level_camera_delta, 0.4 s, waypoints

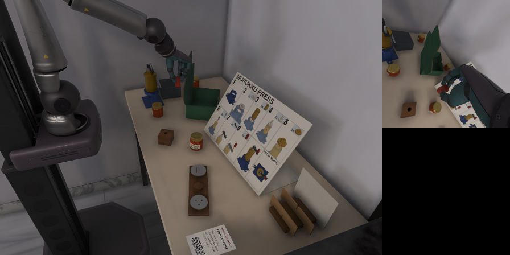R -51 446 928, 1 100 -1, 66 0 75, 14, tips 15 32 123, 24 61 125, 6 61 124, -10 43 56, -22 42 51. Base. Camera 731, 0 59 81, 100 -1 0

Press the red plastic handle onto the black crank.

R443484596501483500486t502512497i499493498m500495499r500500500l500500500 B500500500
